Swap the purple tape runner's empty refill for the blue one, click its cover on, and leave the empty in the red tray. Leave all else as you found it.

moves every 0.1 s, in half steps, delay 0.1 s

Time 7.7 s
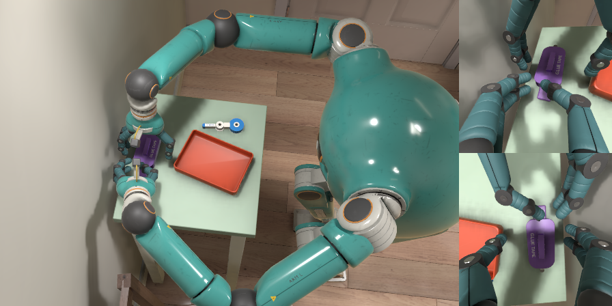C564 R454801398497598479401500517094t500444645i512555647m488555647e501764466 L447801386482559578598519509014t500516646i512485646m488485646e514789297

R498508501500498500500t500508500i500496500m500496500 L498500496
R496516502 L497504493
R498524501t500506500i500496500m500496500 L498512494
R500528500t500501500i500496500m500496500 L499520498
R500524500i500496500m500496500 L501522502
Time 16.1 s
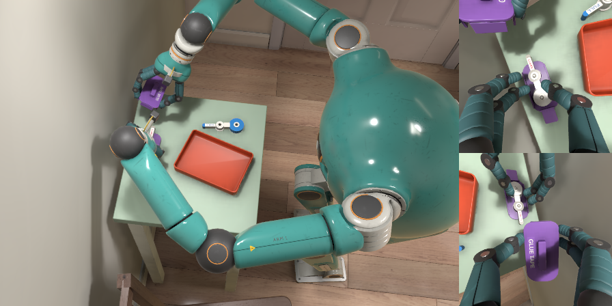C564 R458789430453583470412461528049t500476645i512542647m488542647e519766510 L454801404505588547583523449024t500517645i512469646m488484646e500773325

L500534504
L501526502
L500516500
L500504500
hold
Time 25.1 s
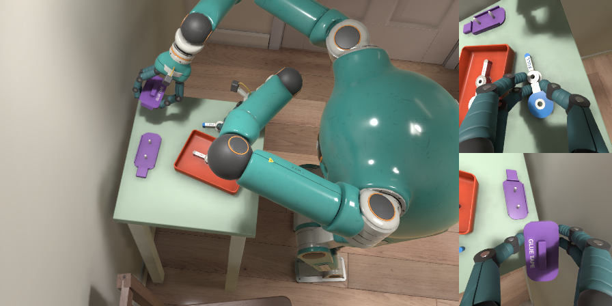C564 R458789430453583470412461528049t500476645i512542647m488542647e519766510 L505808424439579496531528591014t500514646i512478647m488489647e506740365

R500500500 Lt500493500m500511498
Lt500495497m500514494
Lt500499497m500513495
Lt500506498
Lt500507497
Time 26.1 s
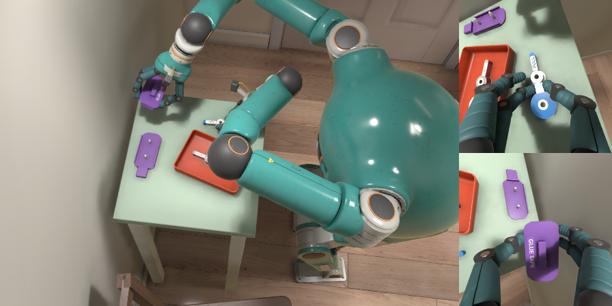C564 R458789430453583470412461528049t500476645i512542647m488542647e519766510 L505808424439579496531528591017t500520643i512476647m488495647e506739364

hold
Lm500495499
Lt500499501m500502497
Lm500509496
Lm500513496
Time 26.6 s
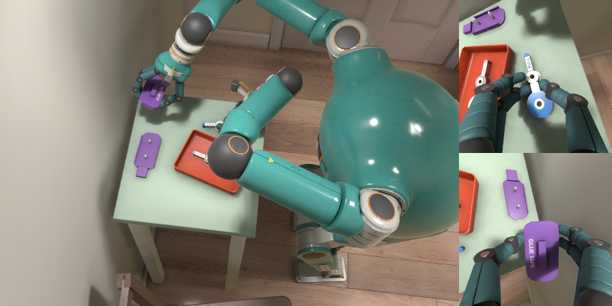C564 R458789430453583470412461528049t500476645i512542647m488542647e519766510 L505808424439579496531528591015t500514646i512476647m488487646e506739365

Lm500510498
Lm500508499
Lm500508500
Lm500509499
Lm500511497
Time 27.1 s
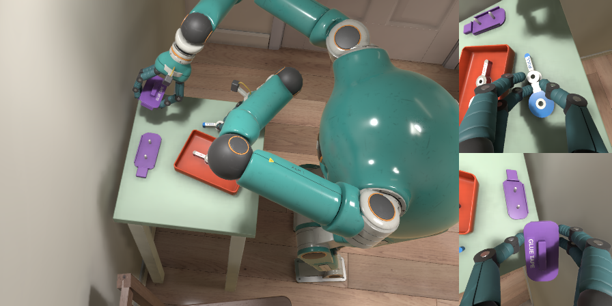C564 R458789430453583470412461528049t500476645i512542647m488542647e519766510 L505808424439579496531528591014t500514647i512476647m488490648e506739364

Lm500514494
L498500501
L498482501m500512494
L496462500
L487454495500502500500m500509495
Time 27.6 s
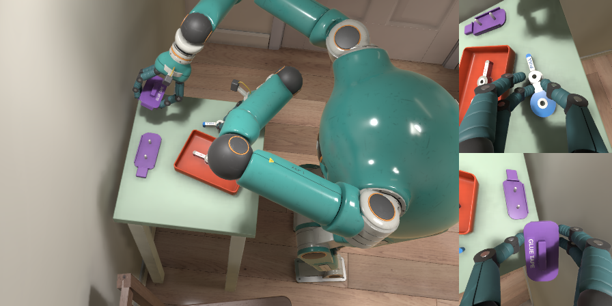C564 R458789430453583470412461528049t500476645i512542647m488542647e519766510 L505807424439580496531528591016t500517648i512476647m488493647e506739364

L477458492500506500500m500507496
L476474490500518500500m500505496
L479488491500530500500
L477496488500534500500m500505497
L470496486500536500500
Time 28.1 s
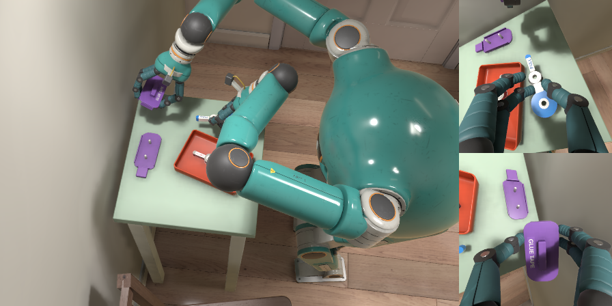C564 R458789430453583470412461528049t500476645i512542647m488542647e519766510 L500798422439580504542528586016t500518648i512476647m488493646e505734354

L466496486500536500500
L463496485500536500500
L463494485500536500500
L463494485500536500500
L463496485500536500500e507506430
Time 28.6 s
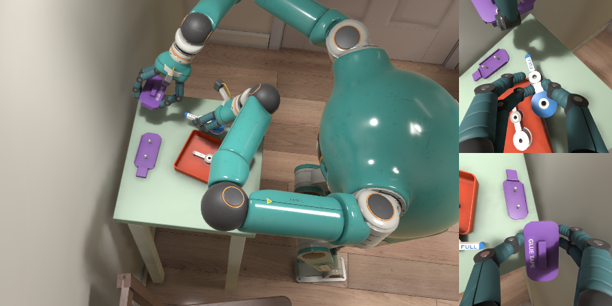C564 R458789430453583470412461528049t500476645i512542647m488542647e519766510 L491797418444580524569528567016t500518648i512476647m488493645e503737335

L463498485502536499500
L463496485502536499500
L461496486500536500500
L461498486500536500500
L461502486500536500500
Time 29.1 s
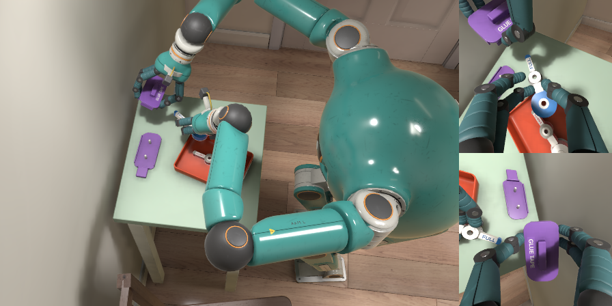C564 R458789430453583470412461528049t500476645i512542647m488542647e519766510 L481796415456580541587528540016t500518648i512476647m488493645e505740317

L461502484500538500500
L463504483500538500500
L461504486501536502500
L462504488501536502500
L461504486500536500500
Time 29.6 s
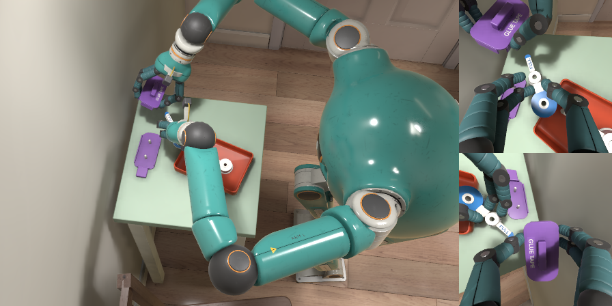C564 R458789430453583470412461528049t500476645i512542647m488542647e519766510 L471796411472580554596528508016t500518648i512476647m488493645e507746308

L461504486500536500500
L462506488498536501500
L462506488499538503500e488524518
L468504490501538502500
L472504490500536500500
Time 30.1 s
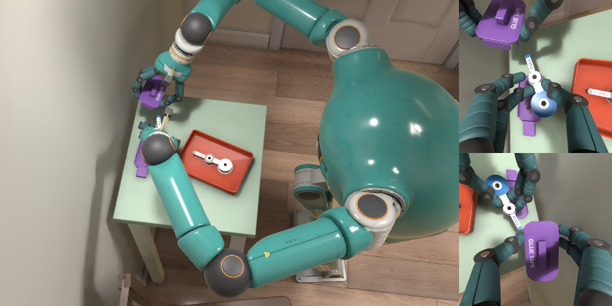C564 R458789430453583470412461528049t500476645i512542647m488542647e519766510 L461797407492580560593528475016t500518648i512476647m488493645e505754310

L477504492500530500500
L480506493500524500500
L482512494499514503500
L482516494
L490512496500502500500
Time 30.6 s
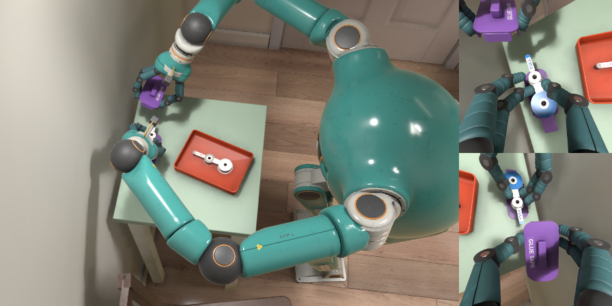C564 R458789430453583470412461528049t500476645i512542647m488542647e519766510 L454799405507580560583528453016t500518648i512476647m488493645e502760317

hold
hold
hold
L498502501500500496500
L496506502500504489500
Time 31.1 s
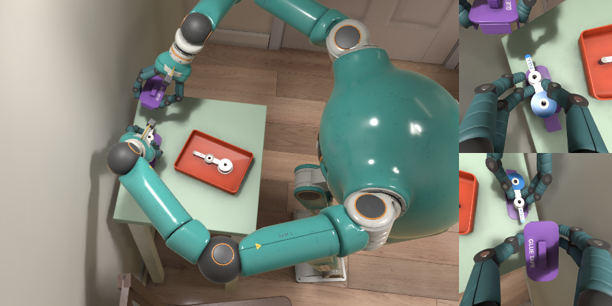C564 R458789430453583470412461528049t500476645i512542647m488542647e519766510 L453801404508579560583528452016t500518648i512476647m488493645e501761318

L495508504500506489500
L497510503
L500512500
L499512498
L499510498
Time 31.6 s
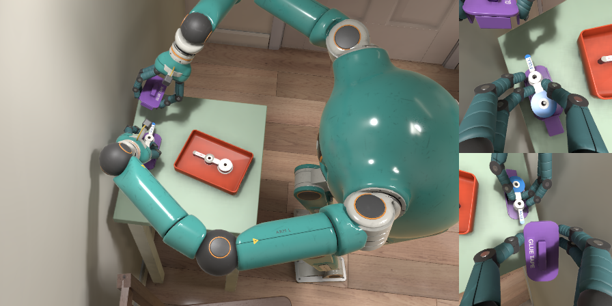C564 R458789430453583470412461528049t500476645i512542647m488542647e519766510 L453803405514579560583523450016t500518648i512476647m488493645e500762321

L500510500
L500512500
L500512500e500516500
L500508500
L500504500
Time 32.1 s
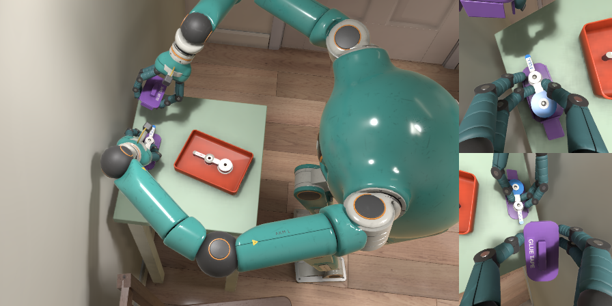C564 R458789430453583470412461528049t500476645i512542647m488542647e519766510 L453806405514579560583523450016t500518648i512476647m488493645e500765321

hold
hold
L500500500t500506500m500492500
Lt500511499m500493499
Lm500493499
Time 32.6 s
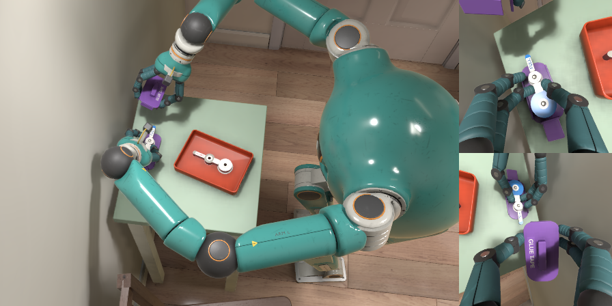C564 R458789430453583470412461528049t500476645i512542647m488542647e519766510 L453806405514579560583523450017t500518648i512476647m488492645e500765321

Lt500511499m500493500
Lt500506500m500497501
Lt500501501m500499501
Lt500495502
Lt500494502
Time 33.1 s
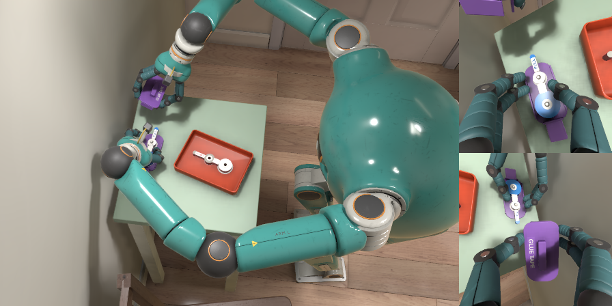C564 R458789430453583470412461528049t500476645i512542647m488542647e519766510 L453806405514579560583523450032t500528647i512476647m488484645e500765321

hold
hold
hold
hold
R500506489502498495500 L500480500
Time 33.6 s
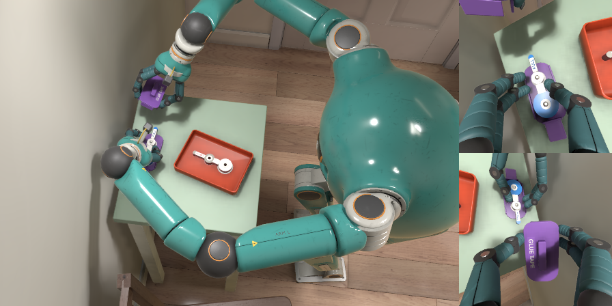C564 R458789430453583470412461528049t500476645i512542647m488542647e519766510 L453806405514579560583523450026t500523649i512476647m488484646e500765321

R500510474503498488500 L503458497
R502516458507496480500 L518448481
R502520447508494473500 L537452465502500499500
R502524443509494470500 L554460447m500500501
R502524443511494469500 L565468438
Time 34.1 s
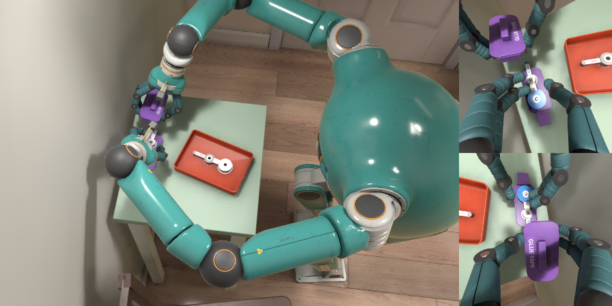C564 R459794418473592473405478522049t500476645i512542647m488542647e510766495 L460795398514578560584523450025t500522649i512476647m488484646e504760310

R502522449510494472500 L570470434
R501520456508496473500 L568472435
R502520462508496477500 L560476442e546478433
R500520465505496487500 L550480453
R501522478502498495500 L536484467
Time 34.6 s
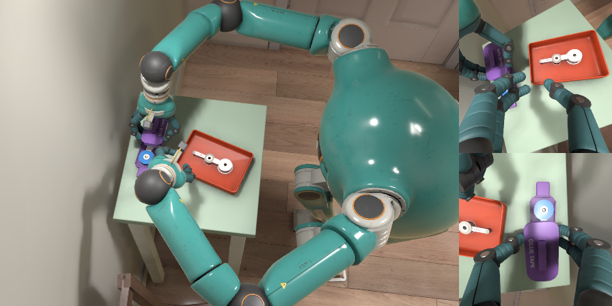C564 R460800407495598480401498517049t500476645i512542647m488542647e503765480 L477788383514578560584524450025t500522649i512476647m488484646e514756293

R500522489 L523490477
R500516496 L511494489
hold
hold
hold
R489502483500502500500
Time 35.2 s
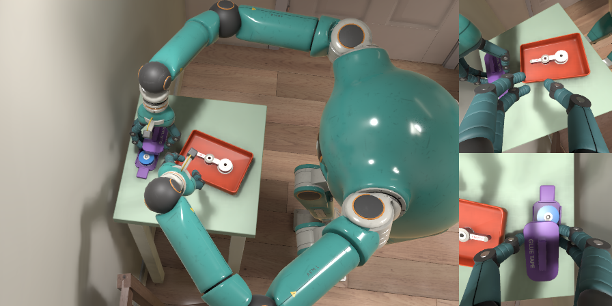C564 R460804405496598480401499516049t500476645i512542647m488542647e503767477 L481786379514578560583523450025t500522649i512476647m488484646e519754287

R476504464500504500500
R477506460500504500500
R481508469
R489516483
R497522493
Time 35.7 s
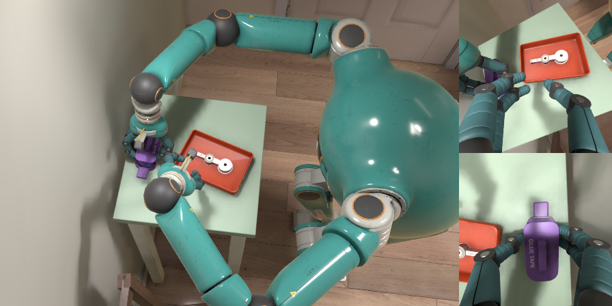C564 R456805398496598480402500519049t500476645i512542647m488542647e501766468 L481786379514578560583523450025t500522649i512476647m488484646e519754287

R500520500498500501500
R500514500
R500514500496500502500
R501520502494500500500
R501526502494500500500 L500502500
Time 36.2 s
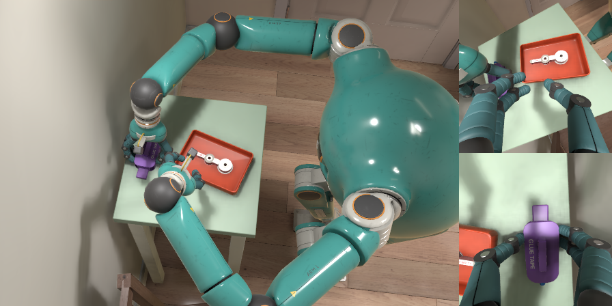C564 R455809397495597478402499519049t500476645i512542646m488542646e501769468 L481786379514578560583523450025t500522649i512476647m488484646e519754287

R501532502496500500500t500521492
R499532503497502499500t500522491
hold
hold
R498518501507500495500
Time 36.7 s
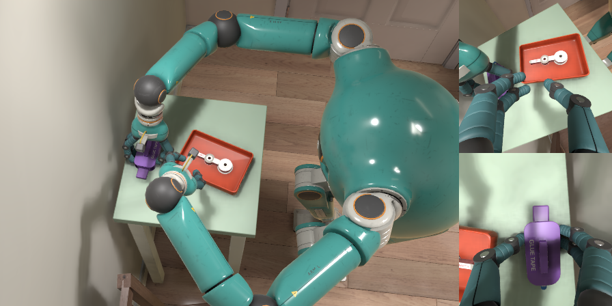C564 R455809397492596474402498519049t500477644i512543646m488543646e502771471 L482786379514578560583523450025t500522649i512476647m488484646e519754287

R498506501510500494500
R498498501508500494500
R498492501506500498500
R500488500
R500488500
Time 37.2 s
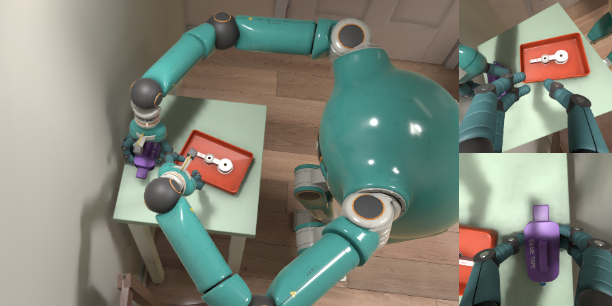C564 R455808397495598479402499519049t500477644i512543646m488543646e501768468 L481786379514578560583523450025t500522649i512476647m488484646e519755287

R500492500
hold
hold
hold
R500504500
R500510500
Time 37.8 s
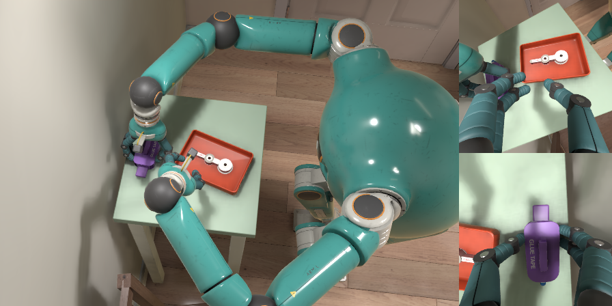C564 R455807397495598479402499519049t500477644i512543646m488543646e501767468 L481786379514578560583523450025t500522649i512476647m488484646e519754287

R500510500
R500508500
hold
hold
hold
